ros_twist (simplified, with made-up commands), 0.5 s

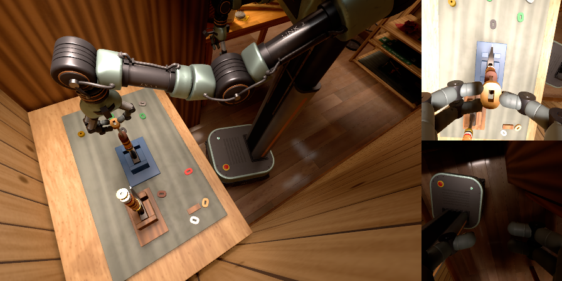R 184 -282 877, -7 0 -100, 19 -98 -2, 37, tips 0 -28 129, 12 27 130, -12 26 131. L 630 209 1046, 2 -12 -99, -94 -35 2, 18, tips 0 17 129, 12 -18 131, -12 -18 130. Base. Camera 473 571 1547, -18 -46 -87, -97 21 9

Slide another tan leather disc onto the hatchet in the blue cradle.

right_twist: {linear: {x: 0.000, y: 0.000, z: 0.000}, angular: {x: 0.00, y: 0.00, z: 0.00}}
right_gripper: {position: 0.037}
right_thumb: {thumb_x: 0.000, thumb_y: 0.000, thumb_z: 0.000}
right_index: {index_x: 0.000, index_y: 0.000, index_z: 0.000}
right_middle: {middle_x: 0.000, middle_y: 0.000, middle_z: 0.000}
left_twist: {linear: {x: -0.001, y: 0.000, z: -0.060}, angular: {x: 0.00, y: 0.00, z: 0.00}}
left_gripper: {position: 0.004}
left_thumb: {thumb_x: 0.000, thumb_y: 0.000, thumb_z: 0.000}
left_index: {index_x: 0.000, index_y: 0.000, index_z: 0.000}
left_middle: {middle_x: 0.000, middle_y: 0.000, middle_z: 0.000}
cmd_vel: {linear: {x: 0.000, y: 0.000}, angular: {z: 0.000}}
